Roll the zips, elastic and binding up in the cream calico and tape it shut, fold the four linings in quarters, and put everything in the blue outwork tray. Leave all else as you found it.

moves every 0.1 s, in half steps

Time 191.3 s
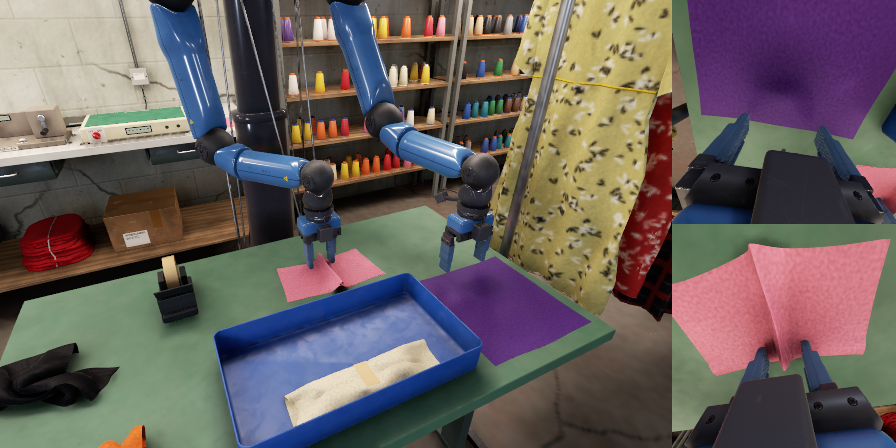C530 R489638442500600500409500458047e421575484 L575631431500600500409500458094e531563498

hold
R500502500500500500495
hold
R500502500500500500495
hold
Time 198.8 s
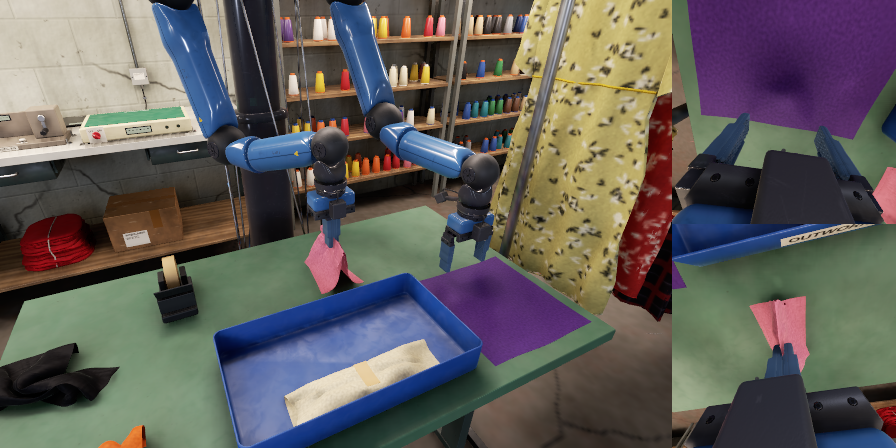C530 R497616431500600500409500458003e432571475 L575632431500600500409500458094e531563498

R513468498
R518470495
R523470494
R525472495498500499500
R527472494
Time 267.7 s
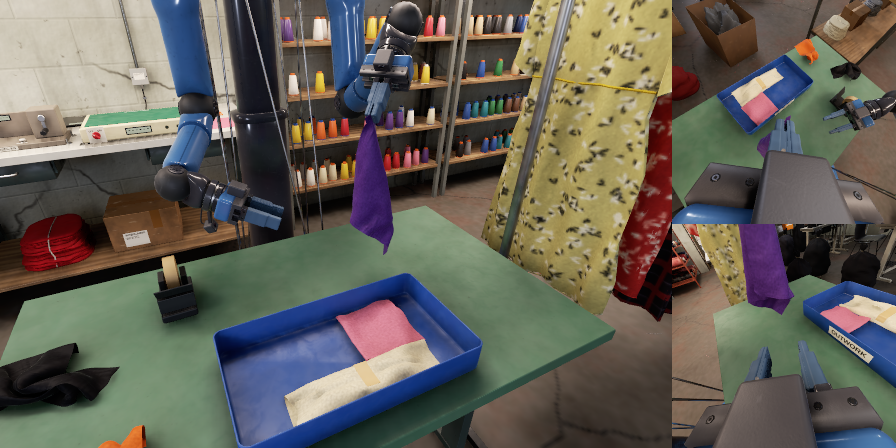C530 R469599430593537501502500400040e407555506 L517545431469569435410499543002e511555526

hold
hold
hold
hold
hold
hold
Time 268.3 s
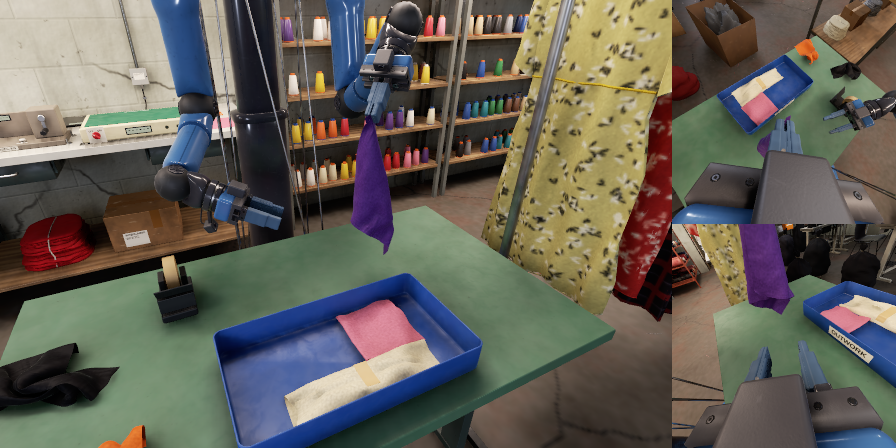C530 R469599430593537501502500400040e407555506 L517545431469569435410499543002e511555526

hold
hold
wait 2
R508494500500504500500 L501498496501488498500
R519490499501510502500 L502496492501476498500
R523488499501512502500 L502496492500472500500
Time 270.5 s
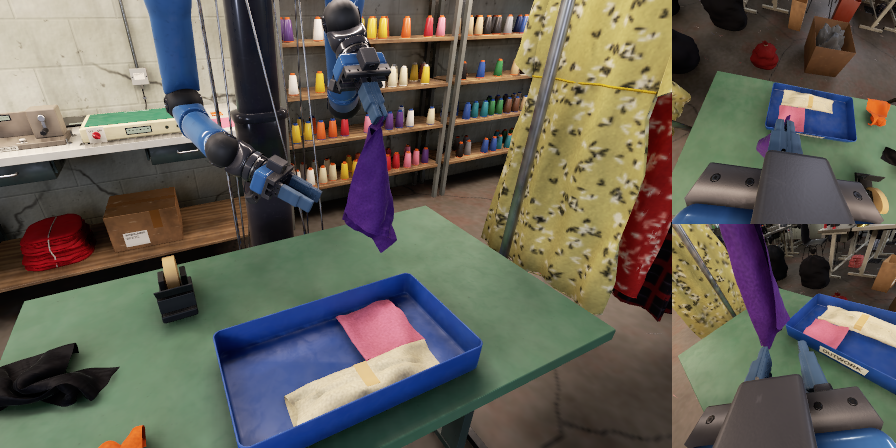C530 R489588428586541470467500406040e394553512 L521544423532570436411499455002e505555522

R521486500502510501500 L504500493500472500500
R520486498500510500500 L502498492500474500500
R513492500
R504498501500502500500 L501498498500496500500
hold
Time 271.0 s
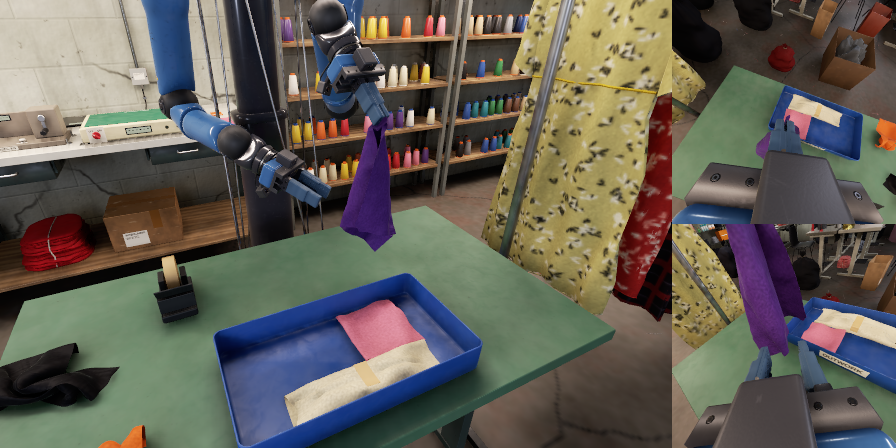C530 R493586428584541464461500408040e392553510 L521544421543570442420499440002e503554517

hold
hold
hold
hold
hold
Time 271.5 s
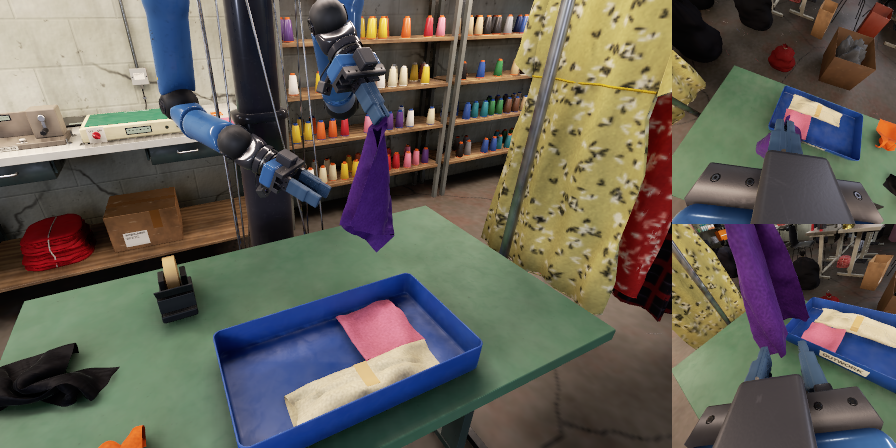C530 R493586428584541464461500408040e392553510 L521544422543570442420499440002e503554517

L500500500
hold
hold
hold
hold
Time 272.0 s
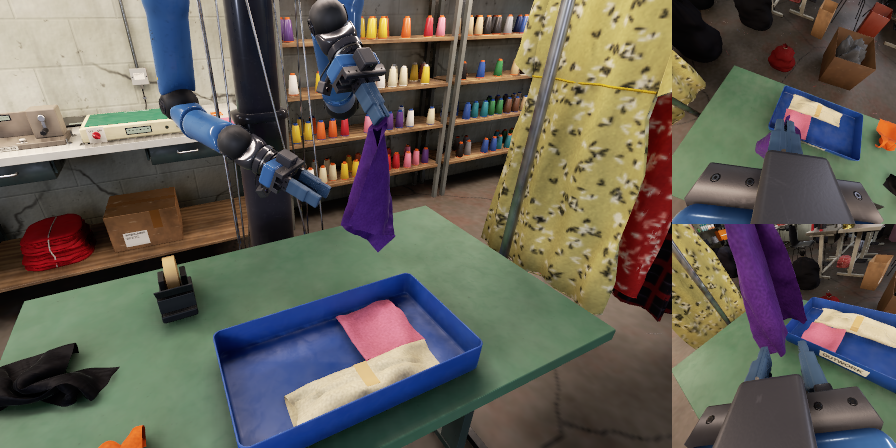C530 R493586428584541464461500408040e392553510 L521544422543570442420499440002e503554517

hold
hold
hold
hold
hold
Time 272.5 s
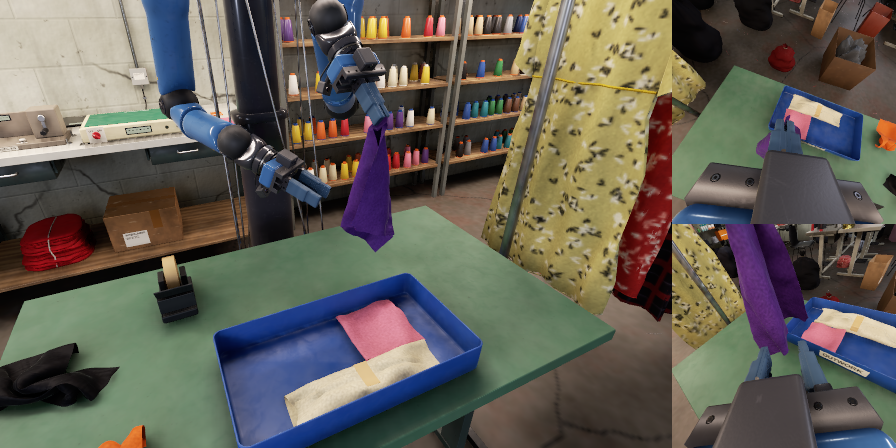C530 R493586428584541464461500408040e392553510 L521544422543570442420499440002e503554517

hold
hold
hold
hold
hold
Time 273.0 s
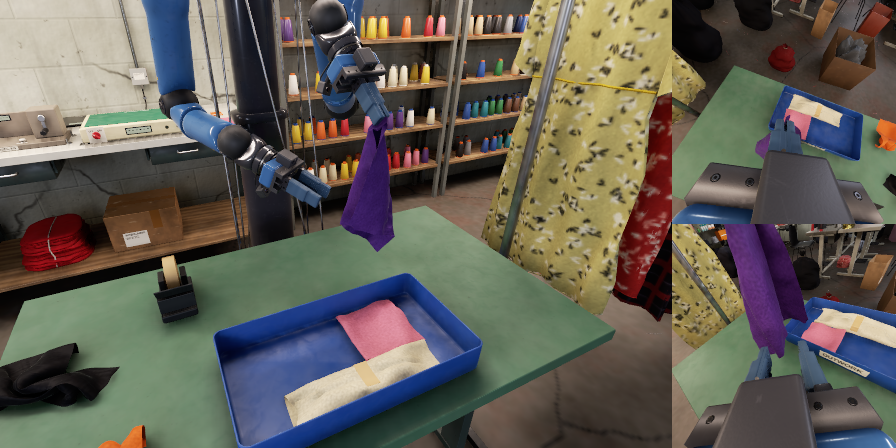C530 R493586428584541464461500408040e392553510 L521544421543570442420499440002e503554517

hold
hold
hold
hold
hold
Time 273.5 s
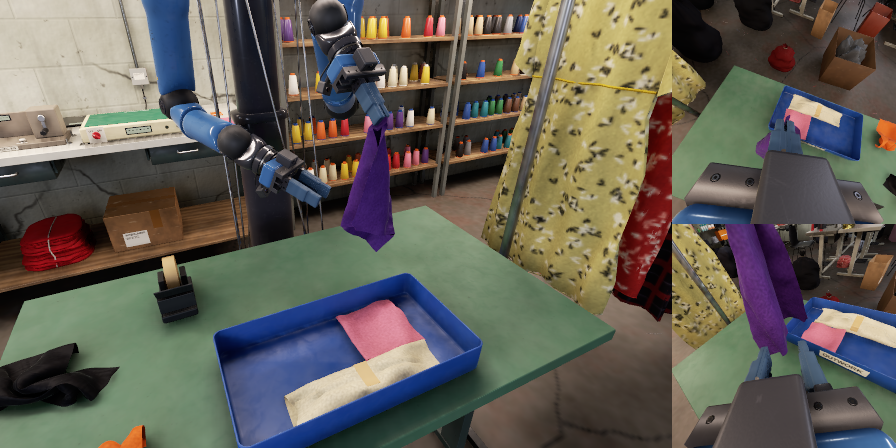C530 R493586428584541464461500408040e392553510 L521544422543570442420499440002e503554517

hold
hold
R491498489500492500500
R480496477500482500500
R479494473501478498500
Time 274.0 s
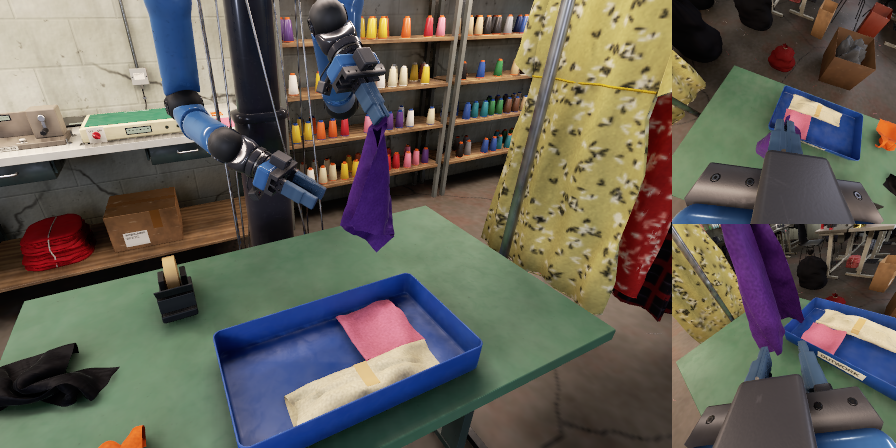C530 R490585425587541472469500405040e396553510 L521544422543570442420499440002e503554517

R483496474501478498500
R489496474499478498500
R495496475499478498500
R501498477500480500500
R507498477500480500500
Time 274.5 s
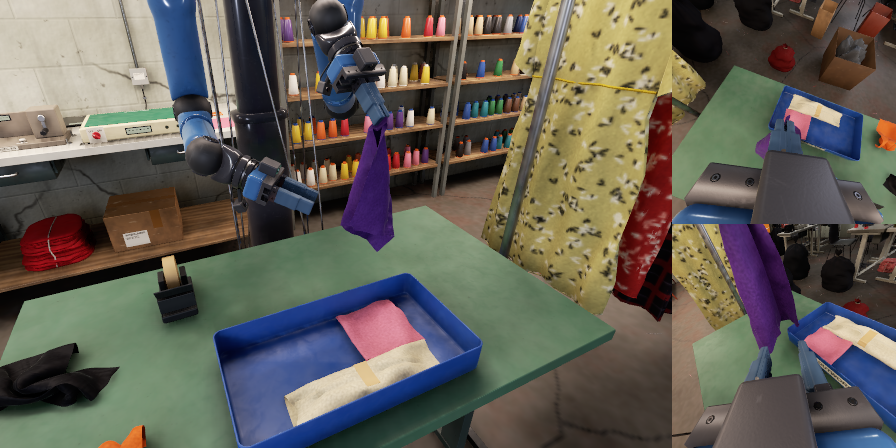C530 R489584419591539490489500401040e405556500 L521544422543570442420499440002e503554517

R509496476500478500500
R510498474500478500500
R511498472500478500500
R511498472500478500500
R513498471500478500500
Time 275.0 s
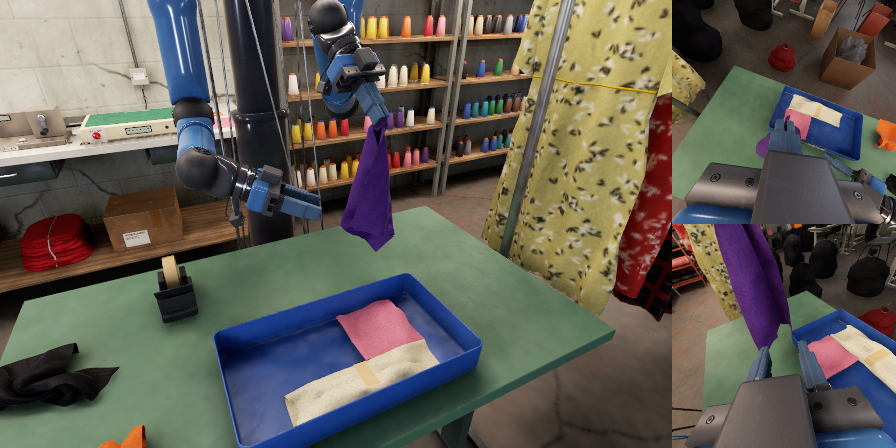C530 R492584411592538509510500401040e411555483 L521544421543570442420499440002e503554517

R516498469501480498500
R517498465501480498500
R514498467500480500500
R509498478500488500500
hold
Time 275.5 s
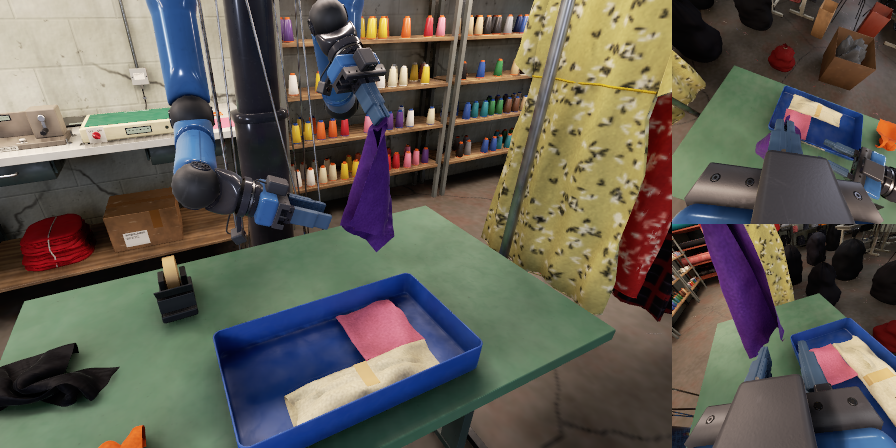C530 R495584403590537524526500403040e417551465 L521544421543570442420499440002e503554517

hold
R499498504499500502500
hold
hold
hold
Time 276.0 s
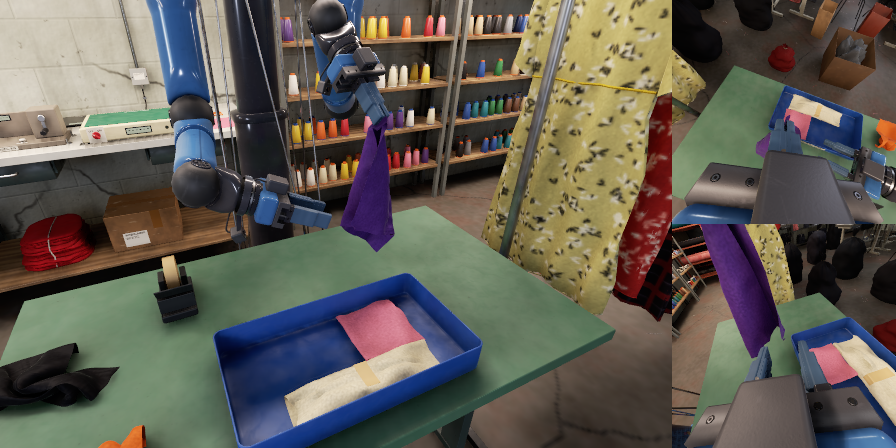C530 R495583404589538524526500403040e417551465 L521544422543570442420499440002e503554517

hold
hold
hold
hold
hold
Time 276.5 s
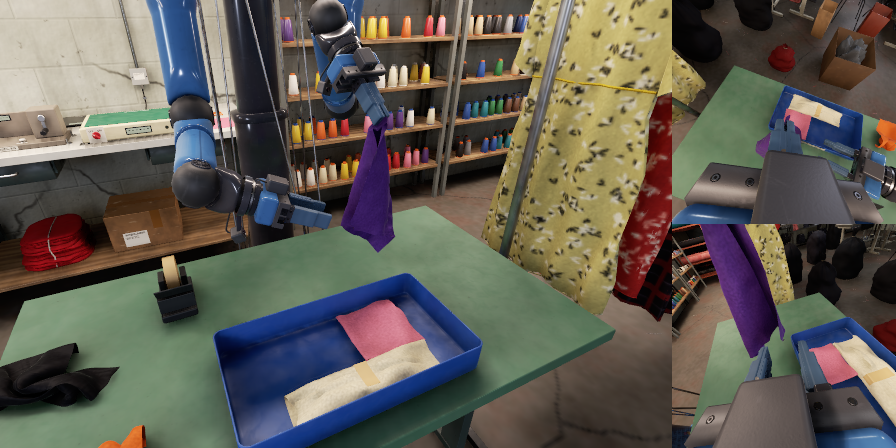C530 R495583404589538524526500403040e417551465 L521544422543570442420499440002e503554517

hold
hold
hold
hold
hold
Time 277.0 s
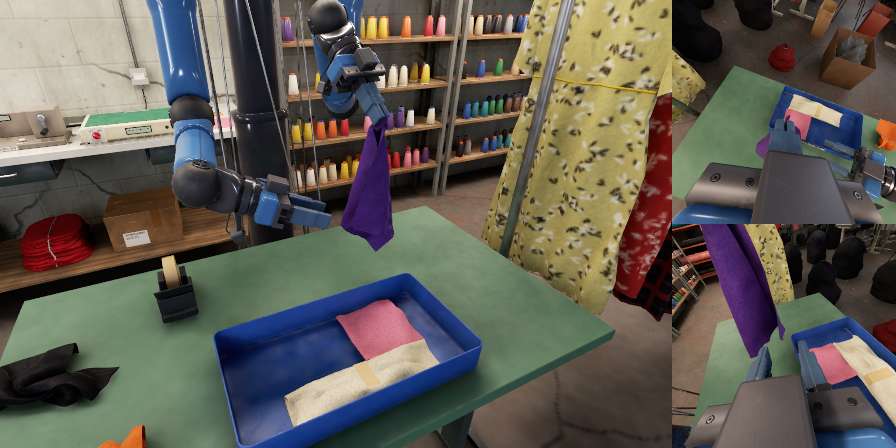C530 R495584404589538524526500403040e417551465 L521544421543570442420499440002e503554517

hold
hold
hold
hold
hold
